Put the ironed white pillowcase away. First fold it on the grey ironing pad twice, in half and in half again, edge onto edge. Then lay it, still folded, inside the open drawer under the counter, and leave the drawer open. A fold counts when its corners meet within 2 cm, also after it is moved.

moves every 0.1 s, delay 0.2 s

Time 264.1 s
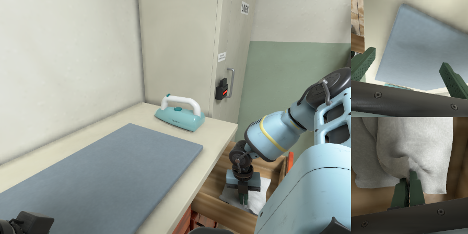C524 R563652375515599495593485468004e587536343 L453592301517582554405500531110e409568206 E441525

hold
hold
hold
R500501501502500505500
R500501501503500511500
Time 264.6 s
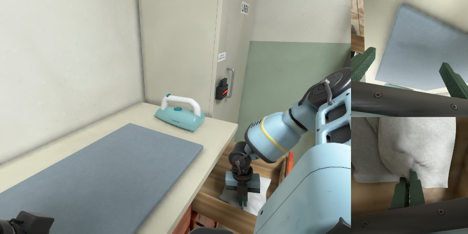C524 R562652373514599496594485470004e588536342 L453591301517582554405500531110e409568206 E441525

R500501500504500513500
R500501500504500513500
R500501501504500513500
R499500501504500513510
R497500501503500508500
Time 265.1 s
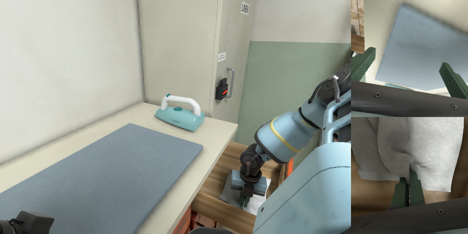C524 R562652374495600501595505469004e590533340 L453591301517582554405500531110e409568206 E441525

R494499500501500503522
R492499500
R492499500500500500515
R492499500
R492499500500499500515
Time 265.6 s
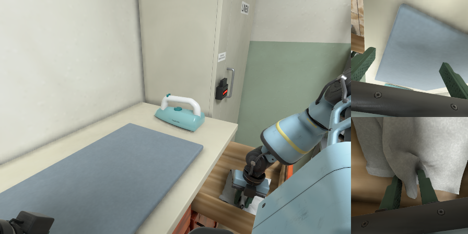C524 R559652374485599505594515469035e593532338 L453591301517582554405500531110e409568206 E441525

R492499501
R492499501500500500514
R492499500
R493500499
R495500500
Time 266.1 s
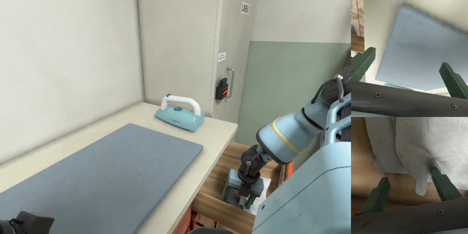C524 R555651374485599505594516470070e592532339 L453591301517582554405500531110e409568206 E441525

hold
hold
hold
R502489500500500499504
R503478500499502497497
R506473502498507495500
